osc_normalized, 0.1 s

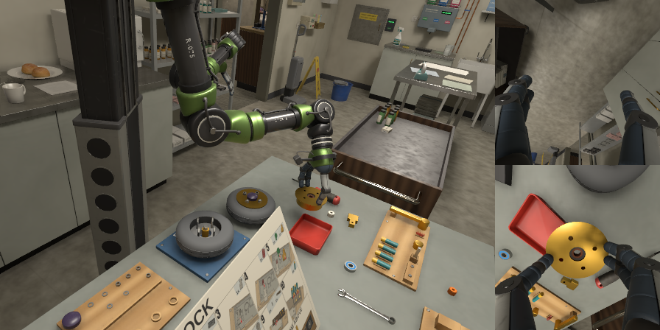R 500 -111 113, 0 0 -100, -29 96 0, 75, tips 0 -45 145, 12 47 147, -12 47 147. L 167 550 193, 4 13 -99, -98 17 -1, 126, tips 0 75 145, 12 -74 147, -12 -74 147. Base. Camera 207 -900 648, 9 86 -50, 99 -4 12

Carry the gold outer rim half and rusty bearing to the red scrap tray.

[0.000, 0.000, 0.000, 0.000, 0.000, 0.000, 0.04, 0.000, 0.000, 0.000, 0.000, 0.000, 0.000, 0.000, 0.000, 0.000, 0.000, 0.000, 0.000, 0.000, 0.000, 0.000, -1.00, 0.000, 0.000, 0.000, 0.000, 0.000, 0.000, 0.000, 0.000, 0.000, 0.000, 0.000, 0.000]
